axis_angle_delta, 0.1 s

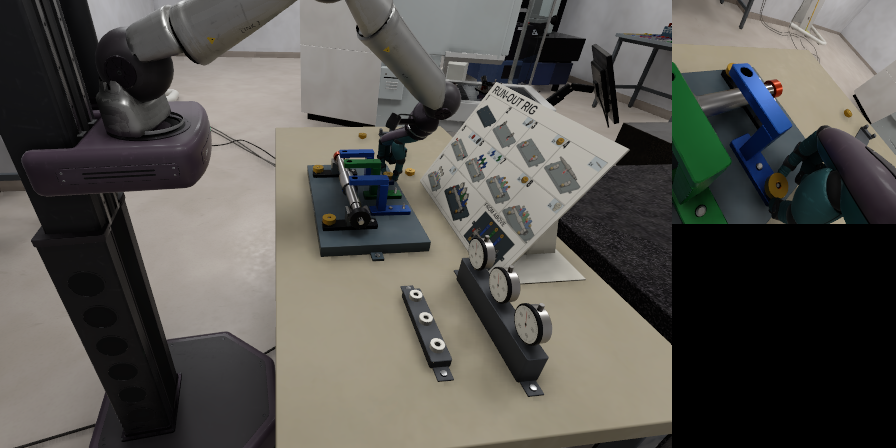R 580 92 911, -1 -1 -100, -35 94 -1, 12, tips 12 28 125, 16 65 125, 7 44 75, -9 40 68, -20 39 62. Base. Camera 240 -740 1331, 20 81 -55, 98 -22 4

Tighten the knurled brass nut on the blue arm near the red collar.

position: -0.1 -0.1 0.1; rotation: -0.55 0.15 -0.82 0.2; gripper: 1.8; thumb: 0.3 -0.5 0.0; index: 0.1 0.5 0.0; middle: 0.0 0.0 0.0; ring: 0.0 0.0 -0.1; little: 0.0 0.0 0.0
base: 0.0 0.0 0.0
